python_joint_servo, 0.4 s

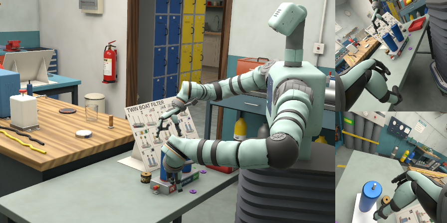R joints 57 39 -53 111 70 -79 82, 458 -2 212, -13 30 -95, 93 38 -1, 57, tips 13 -8 104, 13 85 105, 5 37 63. L joints 15 77 -24 103 129 -70 -27, 378 340 148, -16 -10 -98, -50 87 -1, 21, tips 14 -16 90, 14 -63 92, 5 -36 62. Torso joints 323. Base. Camera 243 1534 722, 14 -96 -26, -99 -15 4
right.servo_j([0.987, 0.672, -0.929, 1.929, 1.230, -1.376, 1.433])
right.gripper.move(0.057)
right.move_thumb(0.013, -0.008, 0.104)
right.move_index(0.013, 0.085, 0.105)
right.move_middle(0.005, 0.037, 0.063)
left.servo_j([0.262, 1.342, -0.417, 1.792, 2.248, -1.220, -0.474])
left.gripper.move(0.021)
left.move_thumb(0.014, -0.016, 0.090)
left.move_index(0.014, -0.063, 0.092)
left.move_middle(0.005, -0.036, 0.062)
torso.move(0.323)
base.move(0.000, 0.000, 0.000)

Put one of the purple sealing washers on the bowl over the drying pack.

right.servo_j([0.930, 0.605, -1.016, 2.172, 1.089, -1.573, 1.797])
right.gripper.move(0.027)
right.move_thumb(0.013, 0.013, 0.090)
right.move_index(0.013, 0.066, 0.091)
right.move_middle(0.005, 0.036, 0.063)
left.move_index(0.014, -0.063, 0.091)
